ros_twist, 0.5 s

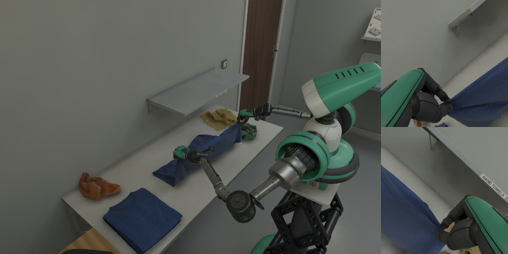R 563 -279 220, 36 4 -93, 92 15 36, 0, tips 15 36 125, 17 51 126, 6 45 63, -10 43 56, -22 42 51. L 590 281 254, 41 -9 -91, -89 18 -42, 0, tips 15 -36 125, 17 -52 126, 7 -45 63, -10 -43 56, -22 -42 51. Base. Camera -194 1116 1170, 55 -65 -53, -77 -64 -2

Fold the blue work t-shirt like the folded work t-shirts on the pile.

right_twist: {linear: {x: 0.103, y: 0.013, z: 0.072}, angular: {x: 0.04, y: -0.22, z: 0.02}}
right_gripper: {position: 0.000}
right_thumb: {thumb_x: 0.000, thumb_y: 0.000, thumb_z: 0.000}
right_index: {index_x: 0.000, index_y: 0.000, index_z: 0.000}
right_middle: {middle_x: 0.000, middle_y: 0.000, middle_z: 0.000}
right_ring: {ring_x: 0.000, ring_y: 0.000, ring_z: 0.000}
right_little: {little_x: 0.000, little_y: 0.000, little_z: 0.000}
left_twist: {linear: {x: 0.151, y: 0.022, z: 0.133}, angular: {x: -0.06, y: -0.32, z: -0.01}}
left_gripper: {position: 0.000}
left_thumb: {thumb_x: 0.000, thumb_y: 0.000, thumb_z: 0.000}
left_index: {index_x: 0.000, index_y: 0.000, index_z: 0.000}
left_middle: {middle_x: 0.000, middle_y: 0.000, middle_z: 0.000}
left_ring: {ring_x: 0.000, ring_y: 0.000, ring_z: 0.000}
left_little: {little_x: 0.000, little_y: 0.000, little_z: 0.000}
cmd_vel: {linear: {x: 0.000, y: 0.000}, angular: {z: 0.000}}
